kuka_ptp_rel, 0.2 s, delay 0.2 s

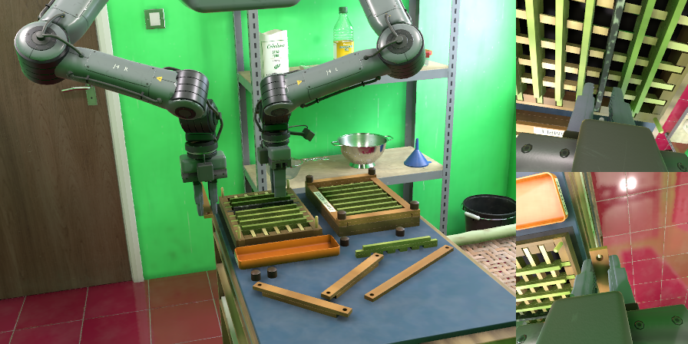R joints 46 38 -96 112 -69 -44 157, 250 -149 115, 0 0 -100, 0 -100 0, 19. L joints 44 13 -117 108 -68 -54 95, 108 47 81, 0 1 -100, -100 1 0, 22. Torso joints 693. Base. Camera 1414 -254 594, -93 18 -33, 21 98 -5

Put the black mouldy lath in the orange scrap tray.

R: GRIP(0.0)
L: PTP_REL {A1 -0.41, A2 0.16, A3 -1.06, A4 -2.02, A5 3.88, A6 0.12, A7 -3.81}
